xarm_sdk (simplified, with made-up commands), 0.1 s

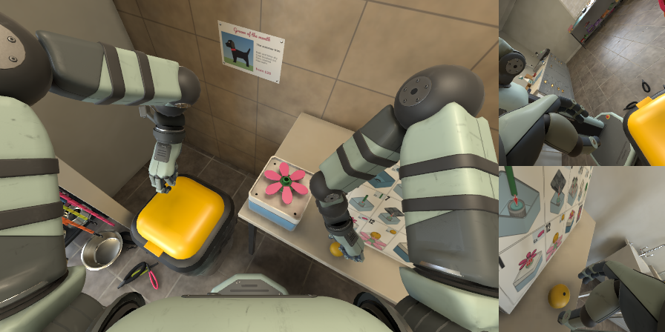R 264 -268 59, 1 1 -100, -70 -72 -1, 60, tips 13 3 104, 20 76 106, 5 76 105, -8 34 55. L 388 199 230, 1 0 -100, 96 -28 1, 34, tips 12 -16 105, 20 -63 105, 6 -63 105, -9 -34 55. Base. Head 0 57. Camera 125 0 702, 54 0 -84, 0 -100 0
right.set_servo_cartesian([263.6, -267.7, 59.3, -179.2, 0.0, -44.3])
right.set_gripper_position(631)
right.move_thumb(12.5, 3.2, 104.3)
right.move_index(19.7, 75.7, 105.6)
right.move_middle(5.3, 75.6, 105.4)
right.move_ring(-8.1, 33.7, 55.0)
left.set_servo_cartesian([388.1, 199.3, 230.2, 179.7, -0.1, 74.0])
left.set_gripper_position(359)
left.move_thumb(12.5, -15.9, 104.6)
left.move_index(20.0, -62.6, 105.4)
left.move_middle(5.6, -62.5, 104.9)
left.move_ring(-8.7, -33.7, 55.2)
base.move(0.0, 0.0, 0.0)
head.move(0.0, 57.2)

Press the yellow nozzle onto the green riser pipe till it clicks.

right.set_servo_cartesian([263.5, -269.2, 48.3, -179.3, 0.0, -44.3])
right.set_gripper_position(634)
right.move_thumb(12.6, 3.0, 104.3)
right.move_index(19.7, 75.8, 105.6)
right.move_middle(5.3, 76.0, 105.4)
right.move_ring(-8.2, 34.0, 54.7)
left.set_servo_cartesian([388.1, 199.3, 230.3, 179.6, -0.1, 74.0])
left.move_thumb(12.4, -16.0, 104.6)
left.move_index(20.0, -62.7, 105.4)
left.move_middle(5.6, -61.9, 104.9)
left.move_ring(-8.7, -33.7, 55.3)
base.move(0.1, 0.0, 0.0)
head.move(-0.2, 57.1)
